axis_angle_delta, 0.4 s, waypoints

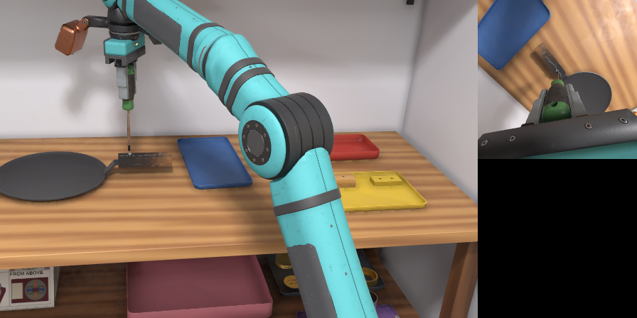R 706 548 208, -1 -2 -100, -98 18 1, 32. Camera -545 247 636, 91 3 -42, 6 -100 6

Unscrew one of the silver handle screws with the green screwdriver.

position: 0.1 -0.2 0.1; rotation: 0.00 0.00 -1.00 59.7; gripper: 2.2
